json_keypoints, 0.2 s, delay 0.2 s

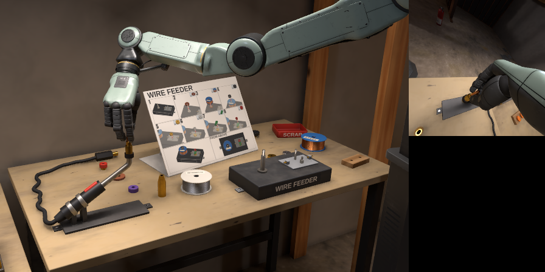R 396 595 237, 0 0 -100, -90 43 0, 4, tips 19 40 149, 31 64 151, 8 63 150, -13 48 79. Base. Camera -801 703 675, 91 -24 -35, -25 -97 2
{"arm": {"points": [395.6, 594.8, 357.1, 406.5, 590.0, 237.1, 384.7, 600.4, 237.1], "thumb": [19.4, 40.5, 148.8], "index": [31.1, 64.2, 150.5], "middle": [7.9, 63.4, 150.0], "ring": [-13.2, 48.0, 79.4]}, "base": [0.0, 0.0, 0.000]}

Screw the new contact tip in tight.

{"arm": {"points": [395.4, 594.8, 356.6, 402.9, 587.9, 236.6, 388.4, 601.7, 236.6], "thumb": [20.4, 50.3, 146.8], "index": [30.1, 61.9, 148.6], "middle": [7.9, 62.6, 149.1], "ring": [-13.2, 48.7, 73.6]}}
